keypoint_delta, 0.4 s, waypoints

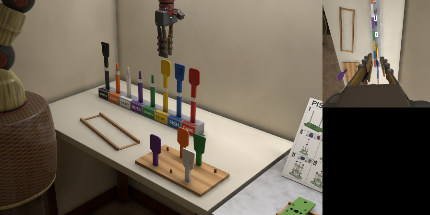R 21 554 1787, 0 100 0, 68 0 73, 26. Base. Camera 889, 0 42 91, 100 0 0

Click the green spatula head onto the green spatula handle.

R541529366499500500499501500 B500500500
